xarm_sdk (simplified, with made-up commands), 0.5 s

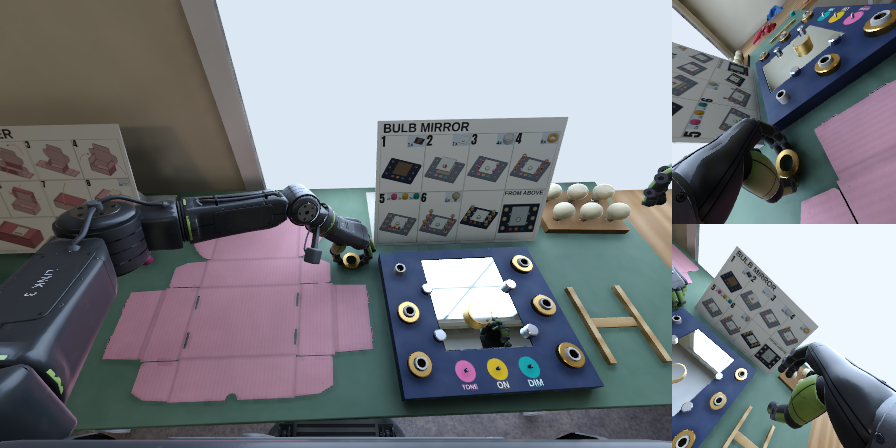R 357 -483 303, -1 1 -100, 98 19 -1, 45, tips 15 17 124, 24 77 125, 6 77 125, -10 40 66, -21 39 59. L 456 -38 14, 1 0 -100, -10 100 0, 37, tips 15 -21 124, 24 -73 125, 6 -73 125, -9 -40 61, -21 -39 56. Base. Head 0 52. Camera 97 -3 609, 62 0 -78, 0 -100 0
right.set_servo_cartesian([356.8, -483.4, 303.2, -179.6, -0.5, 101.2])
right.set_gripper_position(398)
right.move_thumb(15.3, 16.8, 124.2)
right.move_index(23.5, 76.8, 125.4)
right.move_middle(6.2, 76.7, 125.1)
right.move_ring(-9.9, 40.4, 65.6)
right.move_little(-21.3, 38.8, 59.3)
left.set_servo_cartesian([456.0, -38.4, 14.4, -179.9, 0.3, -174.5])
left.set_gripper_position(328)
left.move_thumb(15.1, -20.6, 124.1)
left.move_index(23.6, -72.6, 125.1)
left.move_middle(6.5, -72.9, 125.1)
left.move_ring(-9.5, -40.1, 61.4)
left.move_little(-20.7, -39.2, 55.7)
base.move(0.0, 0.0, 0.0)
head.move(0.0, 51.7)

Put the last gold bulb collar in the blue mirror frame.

right.set_servo_cartesian([356.9, -483.3, 303.3, -179.6, -0.4, 101.1])
right.move_thumb(15.4, 16.7, 124.2)
right.move_index(23.6, 76.7, 125.3)
right.move_middle(6.3, 77.0, 125.1)
right.move_ring(-10.0, 40.3, 66.0)
right.move_little(-21.0, 38.9, 59.4)
left.set_servo_cartesian([446.7, -59.9, 59.6, -180.2, 0.3, -174.5])
left.set_gripper_position(196)
left.move_thumb(15.9, -29.5, 123.4)
left.move_index(23.5, -69.3, 125.1)
left.move_middle(6.5, -66.8, 124.1)
left.move_ring(-10.4, -40.9, 57.4)
left.move_little(-21.0, -40.3, 52.4)
base.move(0.1, 0.1, 0.0)
